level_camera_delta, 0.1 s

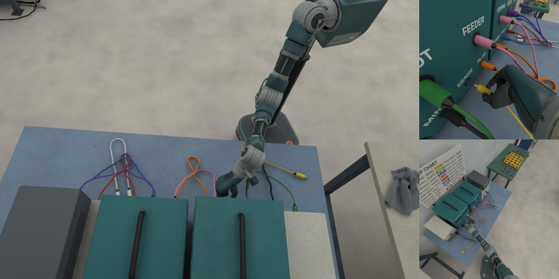R 150 1049 303, 14 86 -49, -99 9 -12, 5, tips 16 33 124, 16 60 125, 7 45 63, -10 43 56, -22 42 51. Base. Camera 1108, 7 87 49, 100 -8 0

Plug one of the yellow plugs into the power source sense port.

R500500507500500500495t500511496i502488496m500500500r500500500l501499501 B500500500
